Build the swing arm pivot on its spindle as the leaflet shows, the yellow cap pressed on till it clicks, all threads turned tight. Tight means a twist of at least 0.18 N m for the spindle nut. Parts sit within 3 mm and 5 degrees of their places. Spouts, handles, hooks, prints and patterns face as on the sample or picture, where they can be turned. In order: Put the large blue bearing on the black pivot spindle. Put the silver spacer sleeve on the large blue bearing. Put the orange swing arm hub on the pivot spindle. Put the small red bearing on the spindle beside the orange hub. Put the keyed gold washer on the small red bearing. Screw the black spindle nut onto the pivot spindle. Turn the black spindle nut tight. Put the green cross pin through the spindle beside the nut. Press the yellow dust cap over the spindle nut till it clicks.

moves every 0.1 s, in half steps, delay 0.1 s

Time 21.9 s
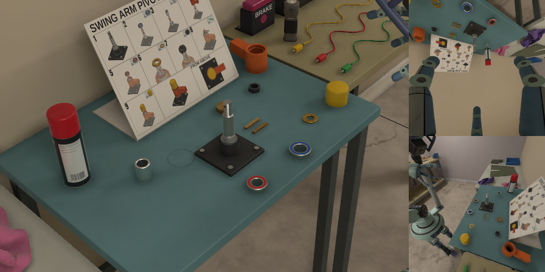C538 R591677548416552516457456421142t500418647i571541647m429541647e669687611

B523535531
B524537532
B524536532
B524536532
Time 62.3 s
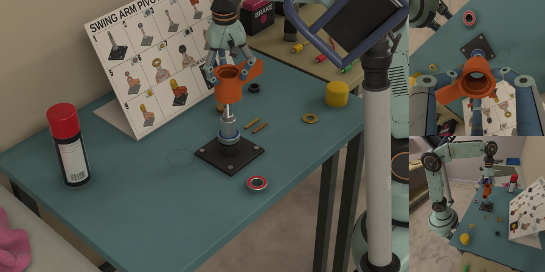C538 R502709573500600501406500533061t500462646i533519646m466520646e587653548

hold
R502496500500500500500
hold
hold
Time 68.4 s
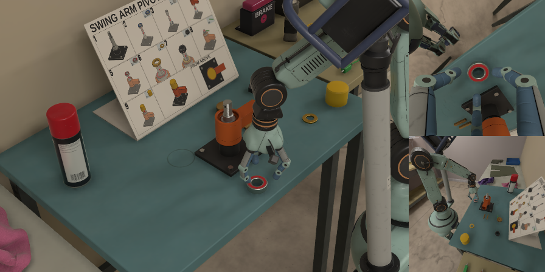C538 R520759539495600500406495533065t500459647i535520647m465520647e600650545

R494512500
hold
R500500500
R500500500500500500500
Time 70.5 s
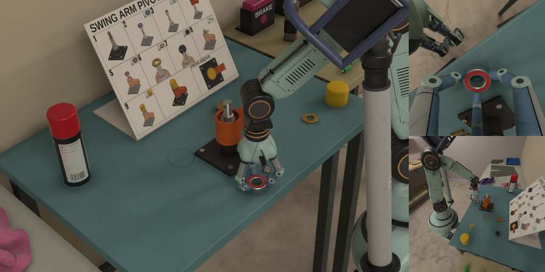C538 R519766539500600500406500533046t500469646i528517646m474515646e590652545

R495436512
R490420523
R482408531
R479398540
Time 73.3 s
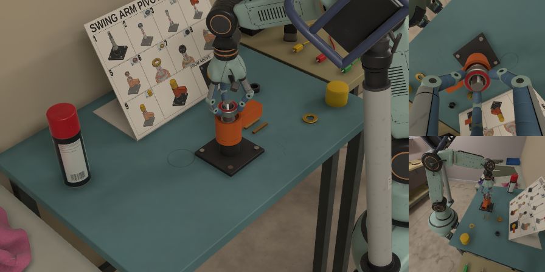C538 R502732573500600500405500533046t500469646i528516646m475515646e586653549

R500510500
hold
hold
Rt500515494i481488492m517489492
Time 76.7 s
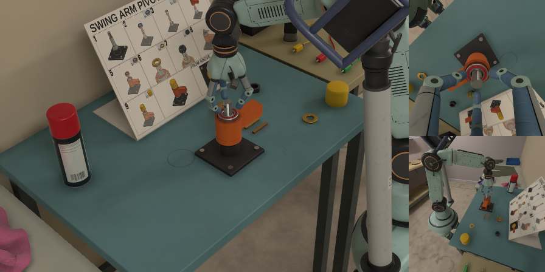C538 R502729572500600500405500533047t500471647i528516647m471517648e586653549

hold
Rt500499500m501499500
Rt500492502i506504502m494503502
Rt500475505i521512505m479512505
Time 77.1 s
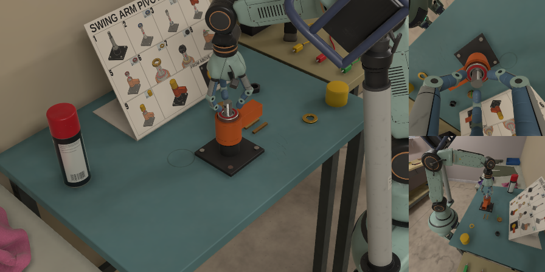C538 R502729572500600500405500533047t500468648i527516647m473516647e586653549

Rt500462502i535520502m464520502
Rt500458497i537521497m463521497
Rt500473495i525515495m475515495
Rt500486496
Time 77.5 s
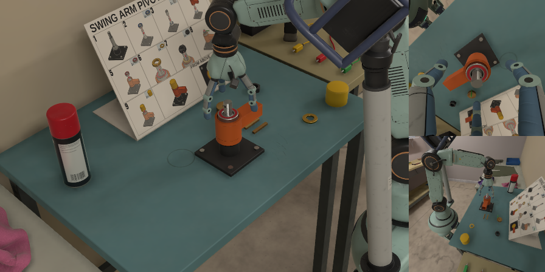C538 R502729572500600500405500533131t500425649i563536649m437536649e586653549

hold
hold
hold
R504482500t500506501i495497500m505497500
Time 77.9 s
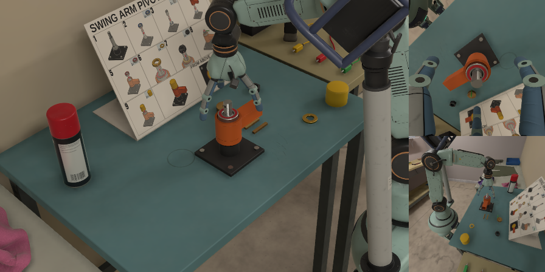C538 R502729572500600500405500533142t500417646i570541647m430541647e586653549

R512468499500500502500t500514500i489494500m510494500
R538480497504500504500i490494500m509494500
R570502497511500507500t500509499i491494499m509495499
R596524499515500509500t500506500i490494500m509495500
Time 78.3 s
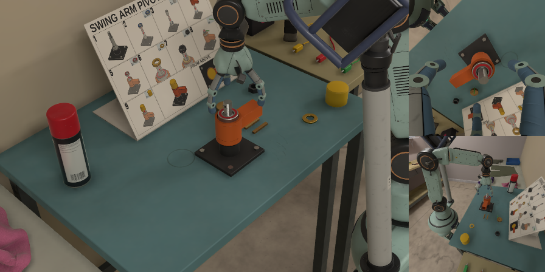C538 R508725572498600502405498533122t500431647i560535647m440535647e591652547

R613538505517500511500t500505500i490494500m509494500
R615546515517500511500t500505500i489494500m510494500
R614550525517500511500t500506500i490494500m510494500
R609552538519500511500t500508500i490494500m510494500
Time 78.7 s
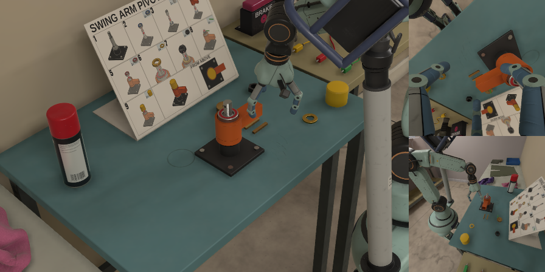C538 R531733575489598515406485532099t500438647i547527647m452528647e616649539

R606552548519500511500t500509500i489494496m510494498
R595550561519500511500t500509500i490494492m510494494
R584550574517500509500t500509500i494497494m510494490
R568554581510500505500t500509499i496498494m505497494
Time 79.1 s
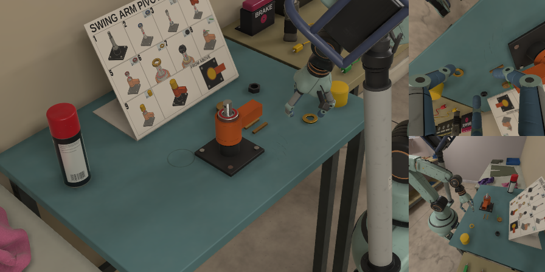C538 R553744587480594528408472528071t500449647i534519641m465520643e632652523

R555560586500500498500t500512493i497498495m504498494
R527562570483502485500t500512489i497498496m502499497
R506564552468502476500t500507496i497498498m504498497
R495556535466500477500t500502502i494497497m506497497
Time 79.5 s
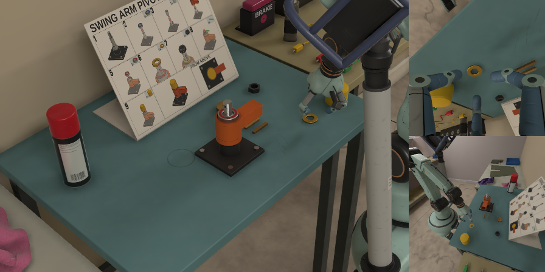C538 R563757603485596522407479530053t500464638i530517635m470517636e614650522

R492544521470500480500t500499501i501500500m499500500
R493532513477500484500t500502496i501501501m498501501
R495522508485500489500t500501495i503502501m497502501
R496510504494500494500
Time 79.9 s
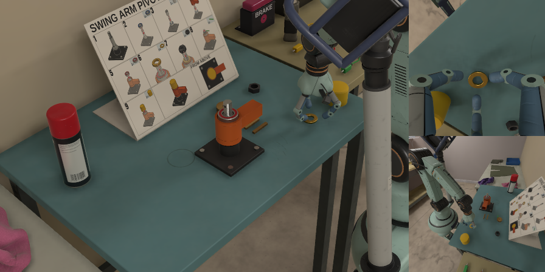C538 R562767607499600502405498533051t500466638i529516635m471516635e600650544

Rt500500498
hold
hold
R500502500
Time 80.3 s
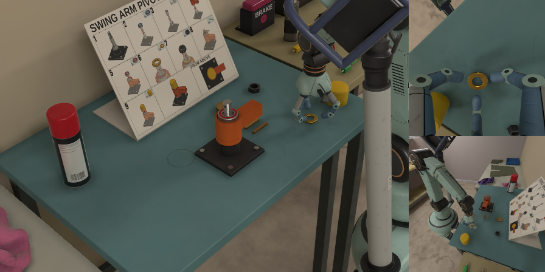C538 R562767607500600500405500533052t500466635i530517635m471517635e598650547

R498504504
R496506506
R496508506
R496508506
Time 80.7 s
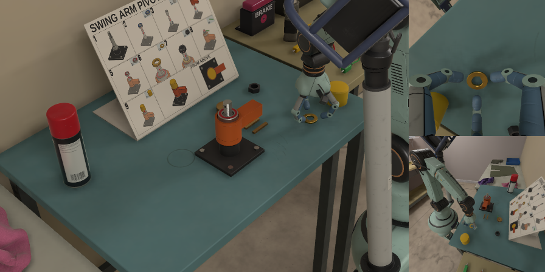C538 R561769608500600500405500533052t500466635i530517635m471517635e597651548

R498508504
R500510502
R500510500
R500510500
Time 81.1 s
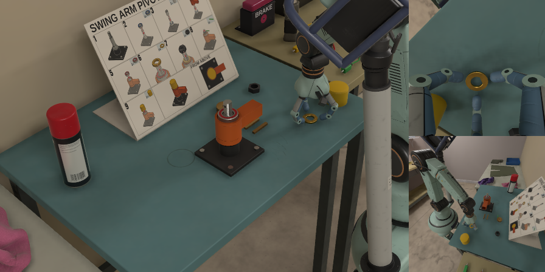C538 R561771608500600500405500533052t500466635i530517635m471517635e596651550

R500510500
R500510500
hold
R500500500i500500501
Rt500500501m500500501
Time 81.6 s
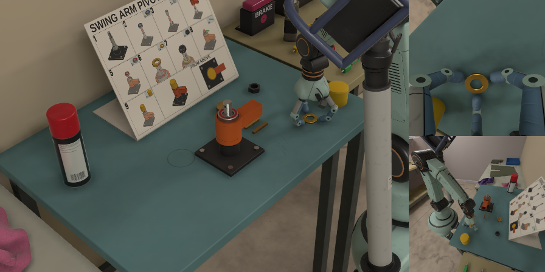C538 R561772608500600500405500533052t500466635i530517635m470517635e595651551

R500500500
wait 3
Rt500505497i496498497m504498497
hold
Ri496498498m504498498
Ri495497500m505497500
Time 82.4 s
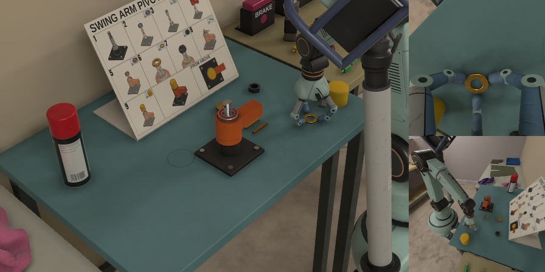C538 R561772608500600500405500533044t500470633i526515633m474515633e595651551

Rm504497500
Rt500501500i496497500m505497500
Rt500496502i495497500m505497500
Rt500503500i498499499m502499499
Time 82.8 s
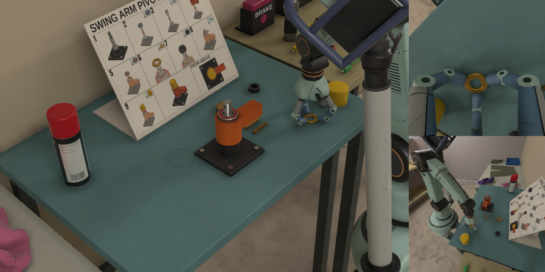C538 R561772608500600500405500533037t500471633i522512633m478512633e595651551

Rt500506498i496498497m504498497
hold
Rt500506497i495497497m506496496
Rt500507497i494496497
Ri493495496m507495496
Rt500508497i492495496m508494495
hold
R500492500t500509496i491494495m510494494
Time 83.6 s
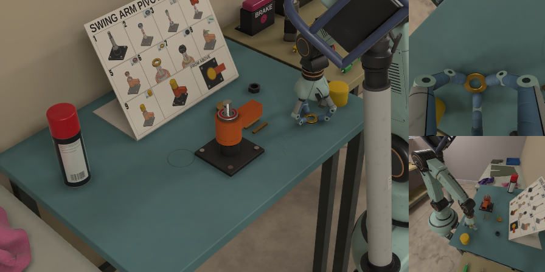C538 R561772608500600500405500533036t500471633i521513632m479513633e595651551

R498480498500498500500
R492464495500492500500t500510495i489493494m511493493
R483448489500482500500
R466438479500468500500
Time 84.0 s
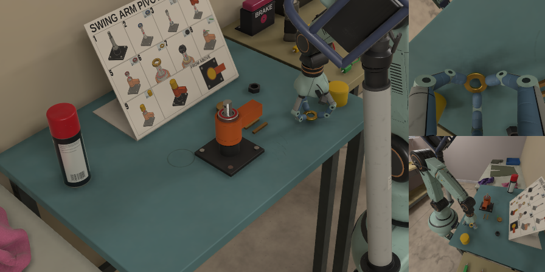C538 R560768608500600500405500530036t500472633i521513633m479513633e597651549

R447434468500450500500
R431430459498434500500
R424426456498426498500
R422424454498424500500
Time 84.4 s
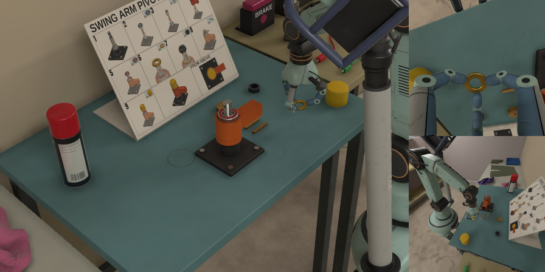C538 R549753601500600500400500494036t500472633i521513633m479513633e601650543

R422424454498424500500
R422426454498426500500
R422428454498424500500
R418434452498424500500
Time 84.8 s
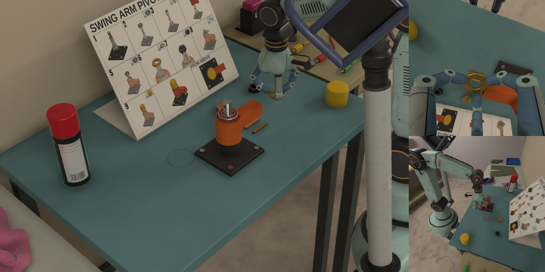C538 R532736590501600501419501441036t500472633i521513633m479513633e602650543

R414446448498424500500
R418468450498430500500
R427488457498438502500
R443500466498452502500
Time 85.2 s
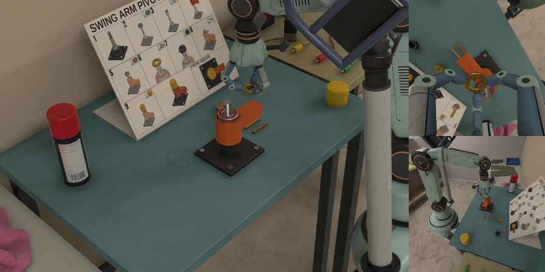C538 R514725579501600501464501407036t500472633i521513633m479513633e595651547

R458504475498466502500
R473506484500480500500
R489504493500492500500
hold
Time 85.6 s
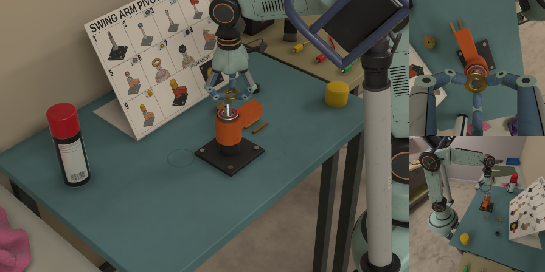C538 R504725573501600501491501400036t500472633i521513633m479513633e588652548

hold
hold
R500502500
R498504500
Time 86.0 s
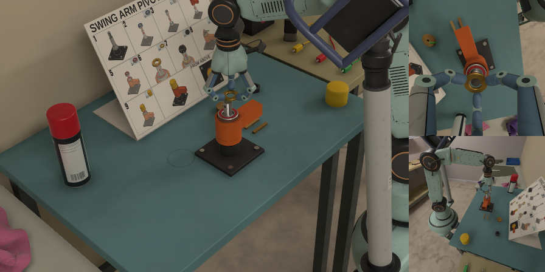C538 R504725573501600500492500400036t500472633i521513633m479513633e588652548

R496508498
R496508496500502502500
R498508496
R498508498t500511494i488494493m512493493
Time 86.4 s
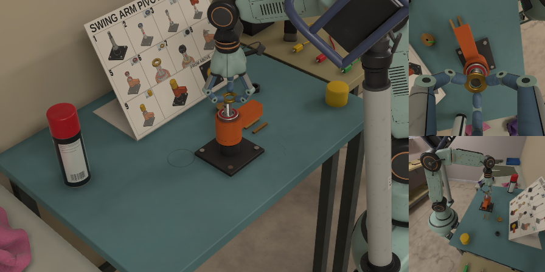C538 R503727573500600500492500400036t500472633i521513633m479513633e587653548

R496508498
R494506498
R496508498
R500508500
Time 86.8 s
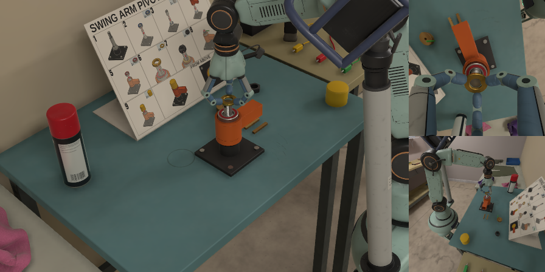C538 R503728572500600500491500400036t500472633i521513633m479513633e587653548

R502510500
R500510500500498500500
R500510500
R500510500
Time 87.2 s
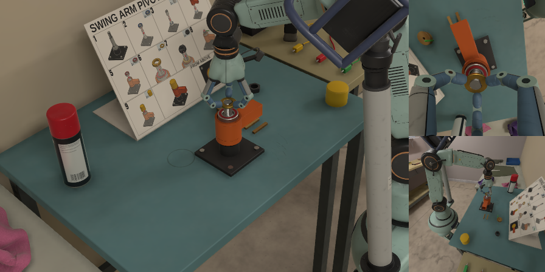C538 R502730572500600500492500400036t500472633i520514633m479513633e586653549

R500510502500498500500
R500510502
R500510500500498500500
R500510500
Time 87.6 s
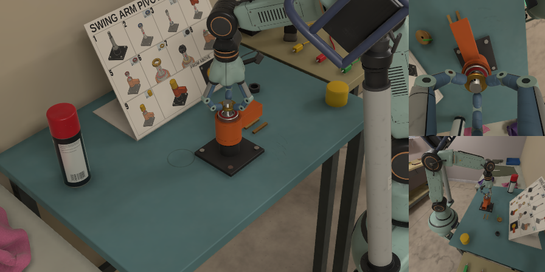C538 R502733572500600500493500400036t500472633i520514633m479513633e586653549

R500510500500498500500
R500510500
R500510500500498500500
R502508502t500510495i489492493m513494493
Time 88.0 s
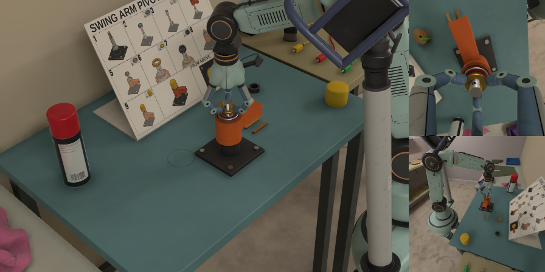C538 R502735572500600500494500400036t500472633i520514633m479513633e585653549

R500508502500498500500
R500510500
R500508500
hold
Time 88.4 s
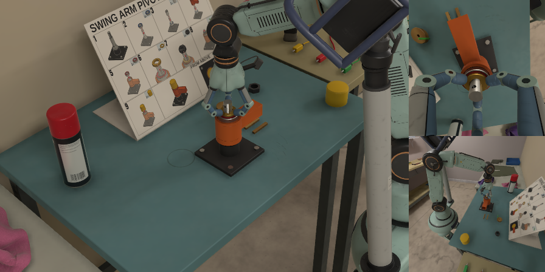C538 R502737573500600500496500400036t500472633i521514633m479514633e585653549

hold
Rt500505498i494496497m507496497
Rt500501500i499500500m501500500
Rt500498500i502501500m498501500
Rt500495500i504502500m496502500
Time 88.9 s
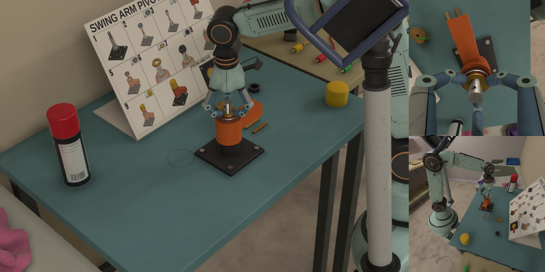C538 R502737573500600500496500400036t500472633i521514633m479514633e585653549

Rt500493501i508504501m492504501
Rt500496501m494503501
Ri504501501
Rm499500500
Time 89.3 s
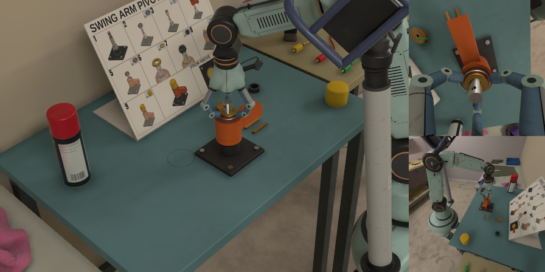C538 R502737573500600500496500400050t500466634i528517634m472517634e585653549

Rt500501500
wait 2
R500484500
R502466502
R505452514502502502500
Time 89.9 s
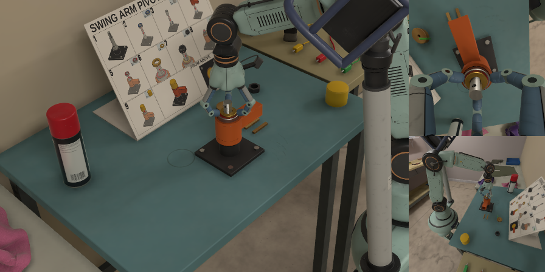C538 R502735573500600500496500400050t500467634i529517634m472517634e585653549

R512448529504508504500
R523474558509518507500
R533504586513526513500m500499500
R540524599515528515500t500500499i500499499m500499499
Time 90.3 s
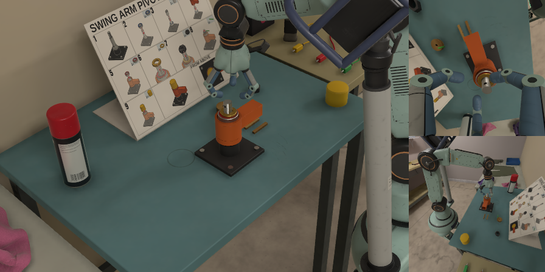C538 R506728582495600505486505401050t500467634i529517634m472517634e590652548

R540528603517530517500
R540528601515530519500
R540530603516530521500
R540530605516532521500
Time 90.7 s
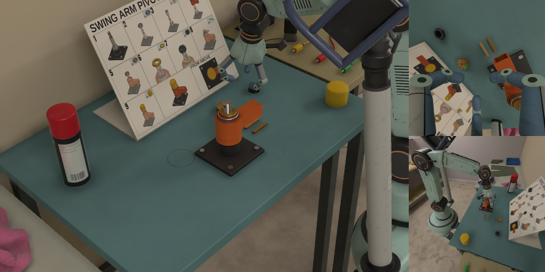C538 R515733605485597518463511408049t500467633i528516633m472516633e595651547

R540530603514530521500
R538532603512530521500
R536538602507528517500
R525556596494524506500
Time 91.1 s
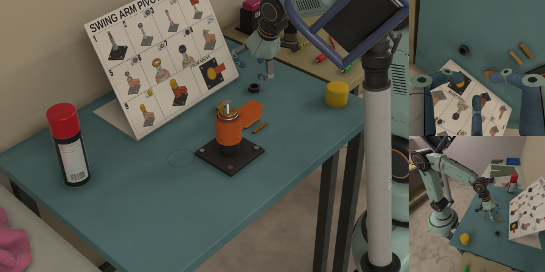C538 R523740629476592531442511420049t500467633i528516633m472516633e595651549

R514572583481520493500
R501578560473512482500
R493572537470506476500
R490560521472502478500
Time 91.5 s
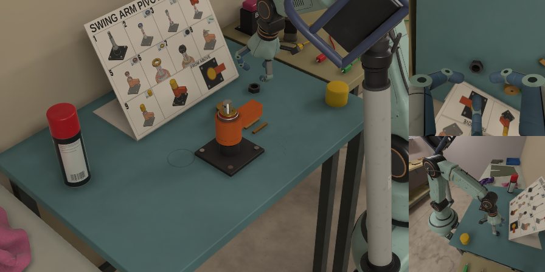C538 R526755644486597518433504426049t500467633i528516633m472516633e584658565

R489548515477500482500
R493536511483500485500
R494526506487500489500
R496512502
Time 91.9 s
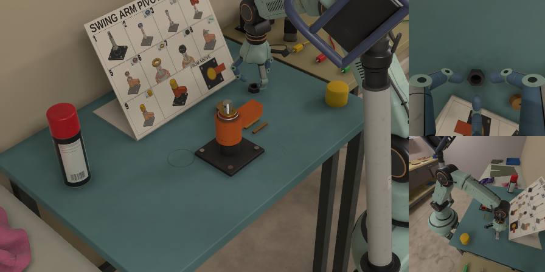C538 R524766647500600501433500426049t500467633i528516633m472516633e573670581

hold
hold
R500510500500500500500
R498520502t500505499i496498499m504498499
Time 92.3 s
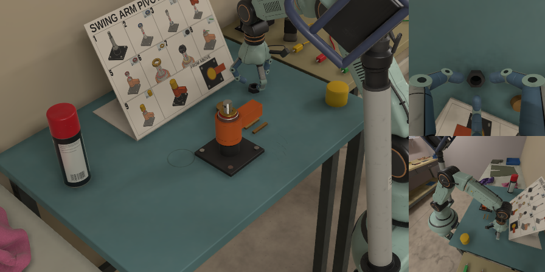C538 R524766647500600500433500426049t500467633i528516633m472516633e573670581

R498524502
R498520502
R500512500t500501500i495498500m504498500
R500504500i496498500m504498500
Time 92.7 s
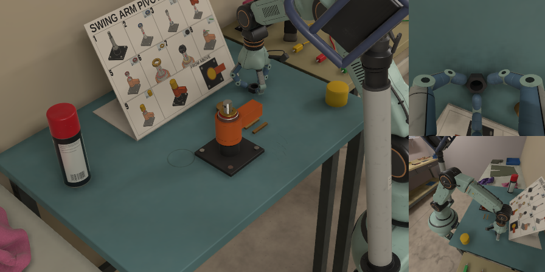C538 R524771647500600500433500426040t500472632i525514632m475514632e571672582

Rt500507500i496498500m504498500
Rt500505500i496497500m504498500
Rt500504500i496498500m504498500
Rt500498500i499500500m501499500
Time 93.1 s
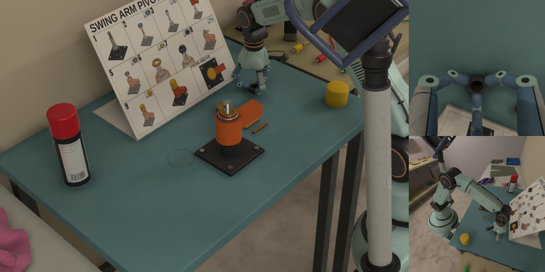C538 R524771647500600500433500426031t500476633i520512633m480512633e571672583

Rt500503497i494497496m506496496
Rt500507495i489494492m511494492
R500498500t500510494i486492490m514492490
R500484498t500509496i487493492m513493492
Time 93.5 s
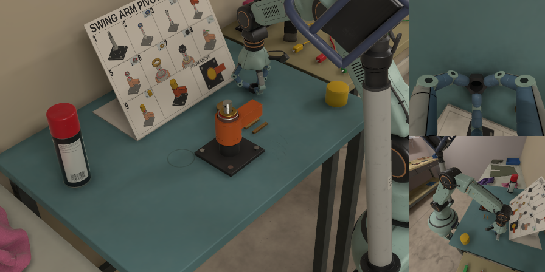C538 R524771647500600500433500426028t500477631i519511631m481511631e571672583

R500468494500496500500
R494452480500488500500
R489440463500480500500
R483436439500468500500t500509495
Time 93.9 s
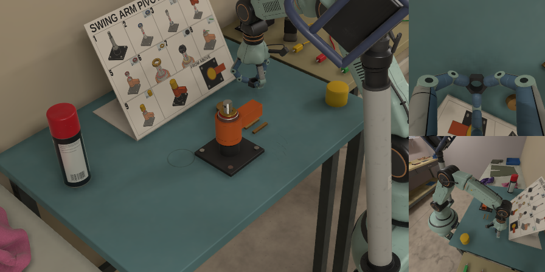C538 R523763644500600500437500422028t500477632i519511631m481511631e573669580

R478432417500456500500
R475430406498448498500
R474428402498446498500
R472428402498446500500
